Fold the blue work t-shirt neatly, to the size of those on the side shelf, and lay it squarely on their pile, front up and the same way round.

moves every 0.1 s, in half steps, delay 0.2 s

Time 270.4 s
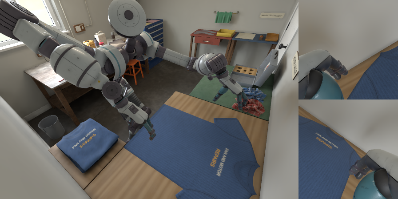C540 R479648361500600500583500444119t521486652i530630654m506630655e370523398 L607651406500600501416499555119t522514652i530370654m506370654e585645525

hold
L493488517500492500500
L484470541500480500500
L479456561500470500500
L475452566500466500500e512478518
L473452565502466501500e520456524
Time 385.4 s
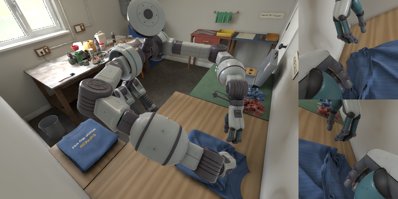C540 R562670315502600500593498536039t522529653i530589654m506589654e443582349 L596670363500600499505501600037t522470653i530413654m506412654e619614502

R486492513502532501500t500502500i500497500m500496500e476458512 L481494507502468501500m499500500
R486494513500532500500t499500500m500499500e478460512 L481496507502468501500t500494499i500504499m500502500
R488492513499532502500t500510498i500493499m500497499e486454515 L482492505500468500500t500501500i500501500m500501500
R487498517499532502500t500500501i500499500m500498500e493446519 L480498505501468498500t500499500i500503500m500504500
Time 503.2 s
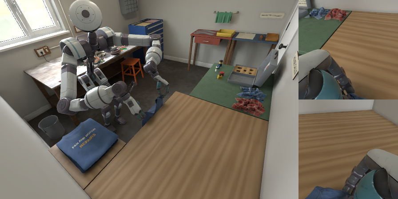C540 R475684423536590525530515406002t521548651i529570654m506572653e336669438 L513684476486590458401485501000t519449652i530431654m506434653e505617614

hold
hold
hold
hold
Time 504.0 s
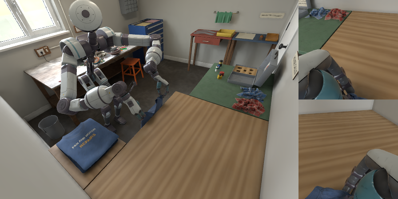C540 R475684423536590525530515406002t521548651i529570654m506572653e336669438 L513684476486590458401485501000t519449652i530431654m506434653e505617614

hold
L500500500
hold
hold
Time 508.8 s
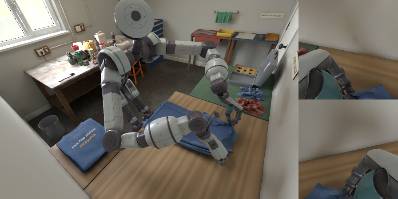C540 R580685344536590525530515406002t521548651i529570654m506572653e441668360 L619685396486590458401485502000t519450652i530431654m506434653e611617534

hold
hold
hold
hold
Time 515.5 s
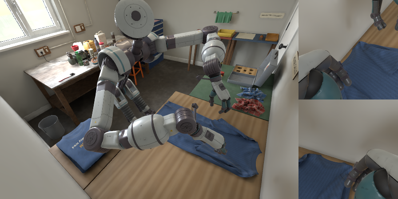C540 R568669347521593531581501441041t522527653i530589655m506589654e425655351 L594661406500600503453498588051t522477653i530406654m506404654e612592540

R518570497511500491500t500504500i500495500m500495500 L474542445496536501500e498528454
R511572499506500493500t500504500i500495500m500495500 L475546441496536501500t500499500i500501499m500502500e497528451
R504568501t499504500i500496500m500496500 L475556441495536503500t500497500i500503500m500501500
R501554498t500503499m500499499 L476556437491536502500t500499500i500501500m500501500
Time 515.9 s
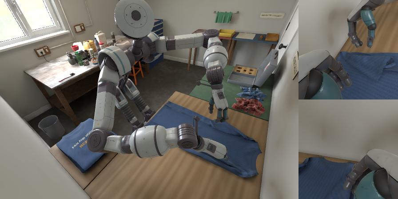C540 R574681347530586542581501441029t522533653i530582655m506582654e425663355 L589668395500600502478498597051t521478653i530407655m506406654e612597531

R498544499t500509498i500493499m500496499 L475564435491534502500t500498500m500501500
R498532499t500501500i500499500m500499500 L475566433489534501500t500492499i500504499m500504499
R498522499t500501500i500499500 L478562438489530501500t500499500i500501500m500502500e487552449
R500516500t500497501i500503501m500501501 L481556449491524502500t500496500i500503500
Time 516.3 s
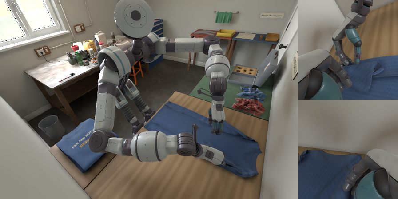C540 R574693347531585543581500441019t522538653i530577654m506578654e424668358 L584680382500600499503501600048t521476653i530408654m506407654e610606519

R500510500i500502500 L486540461494518500500t500503501i500499501
R500506500m500501500 L491532474494512500500t500498500i500501500m500501500
L496528486496506499500t500502500i500499500
L499536498
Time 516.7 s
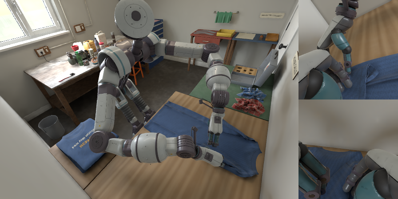C540 R574697347531585543581500441019t522538653i530577655m506578655e423669359 L579692371498600494522506597042t521472653i530411654m506409654e607616509

L501530498
L500520500
L500508500
hold
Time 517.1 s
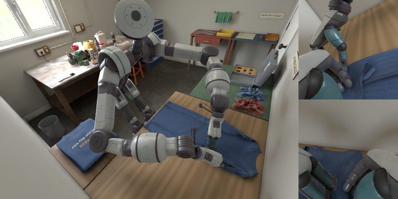C540 R574698347531585543581500441020t522538653i530578654m506578654e423670359 L579698369498600493525507597043t521474653i530410654m506410654e606621507

hold
hold
R500504500 Lt500500501
R500506500 Li500501500m500501500
L499506502i500500501m499500500
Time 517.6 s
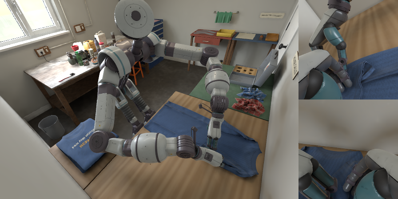C540 R574697347531585543581500441020t522538653i530578654m506578654e423670359 L579698369498600493525507597044t521474653i530410654m506410654e606621507

L501506504t501494499i500504500m500502500
L502508507498500501500t501488498i500508499m500504500e503500511
L502506509t501485497i500510498m500506499
Rt499500500 L502506509496500501500m500505499
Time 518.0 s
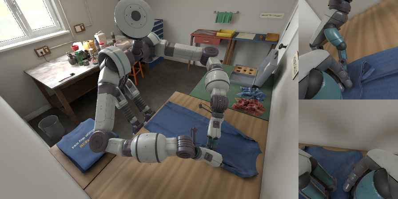C540 R574698347531585543581500441020t522538653i530578654m506578654e423670359 L579698370498600493525508597039t521471653i530412655m506411654e606621508

Rm500500501 L502504509t501492498i500506499m500505499
Rt499499500 L504500509496500501500t500495499
L502500507496500501500i500504500m500504500
L502502507498500501500t500497500i500503500m500503500
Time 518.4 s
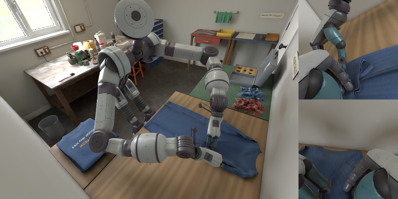C540 R574698347531585543581500441020t521538653i530578654m506578654e423670359 L579699372498599490525510596017t522457650i530421653m506418653e607621510

L502502507t500497500i500504500m500504500
Rm500501500 L502502507499500502500t500496500i500504499
L502502507t500496499i500504499m500504499
L502502507498500501500i500503499m500504499
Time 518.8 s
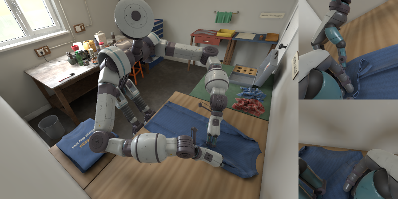C540 R574698347532585543581500441020t521537653i530578654m506578655e423670359 L579699373497599488525512596010t522454650i530425653m506422653e607622513

L502500507t500497500i500503500
hold
Li500502500m500502500
Rt500500501m500501501 Lt500498499i500503499m500503500
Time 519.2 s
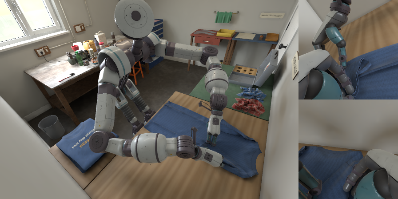C540 R574698347531585543581500441020t521537653i530578654m506578654e423670359 L580699374496599487524513596002t522450650i530429652m506425652e608623515

L500502500t500497499
Lm500502500
hold
Rm499502500 Li500503500m500501500
Rt500500499
Lt500498500m500502500
Li500502499
Rm500501501 Lt500497500i500503499m500502500
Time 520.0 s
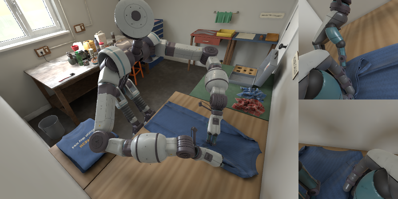C540 R574698347531585543581500441020t521538653i530578654m505578654e423670359 L580699374496599487524513596000t522447649i530432653m506429653e608623515

Lm500502500
L500500500t501497499i500503499
R501504498 L500494500t501497499i500504499m500502500
R501506498 L501490498
R500506500 L500492494507500498500t500501500i499501500m500499500
Rm500502501 L499496489514500496500t500507502i499497501m500496501
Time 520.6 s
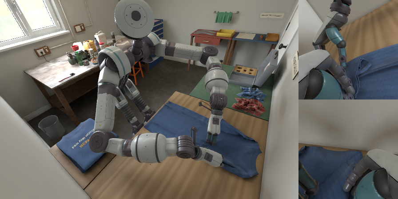C540 R574698347531585543581500441020t521538653i530578654m506578654e423670359 L580698374496599487524513596000t522446650i530432653m506432653e608623515

L497498487513500497500t500514503i500491501m500491501
L499498487507500498500t500510503i500495502m500495502
L499500489t500509502i500494501m500494501
L498500491i500498500m500498500e497492487
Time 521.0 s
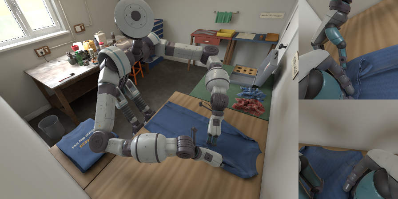C540 R574698347532585543581500441020t521538653i530578654m506578654e423670359 L579698373498600494524506597009t522455652i530426654m506426654e607620511

L498502491502500501500t500506500i500495500m500495500
L499500489t500501500i500499500m501500500
L499502489502500499500t500503500i500497500m500497500
L499502489t500505500i500495500m500495500
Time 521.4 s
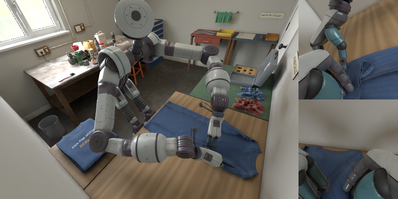C540 R574698347532585543581500441020t521538653i530578654m506578654e423670359 L579697371498600495525505597021t522463653i530422655m506421654e606619508

L498504493t500509500i500491500m500491500
Lt500510500i500489500m500490500
L501506498t500508500m500492500
L502508499i500494500
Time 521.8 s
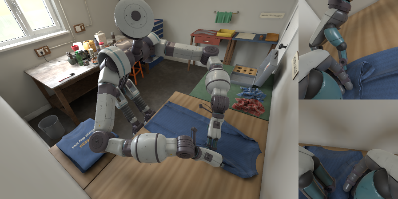C540 R574698347532585543581500441020t521538653i530578654m506578654e423670359 L579698369499600496525504597034t521469653i530415655m506415654e606619506

L500508500
Rm499503501 L500508500i500497500
hold
Rm500502501 Lt500502500
Rm500502502
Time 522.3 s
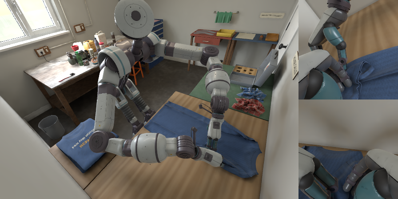C540 R574698347532585543581500441020t521538653i530578654m506578654e423670359 L579699369499600496525504597045t521474653i530409654m506409654e605620505

Rt500499501
hold
R502506501 L501506502t500498500i500503500m500503500
L503506505t500497500i500501500m500501500
L502506507t501492499i500505500m500503500
L502506507t501487498i500508499m500504499
Rm500503501 L502506509499500502500t501487498i500508499m500505499
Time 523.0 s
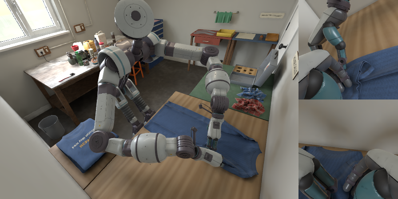C540 R574698347532585542580500441020t521538654i530578654m506578655e423670359 L579699370499600496525504597042t521473653i530410654m506410654e606620506

Rt500500499 L502506507498500501500t501490498i500507499m500505499
L504504507t500493498i500505499m500505499
L504504507t500495499i500505499m500505499
Rm499503501 L502504507
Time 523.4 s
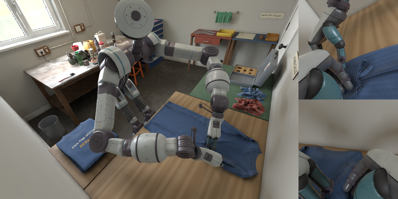C540 R574698347532585543580500441020t521538654i530578654m506578655e423670359 L579699371499600495525505597024t522460651i530417653m506414654e606620508

Lt500497500i500504500m500503500
Li500504500m500503500
Lt500497500m500503500
Lt500497500i500504499m500504500
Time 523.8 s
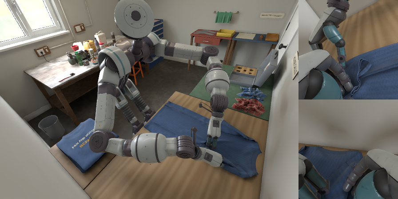C540 R574698347532585543580500441020t521538653i530578654m506578654e423670359 L579699372499600495525506597015t522455650i530421653m506419653e607620509

Rm500503501 Lt500497500i500504499m500504500
L502504501504500499500t500497499i500504499
L501504502506500500500t500497499i500504499m500503499
L501504502m500503500
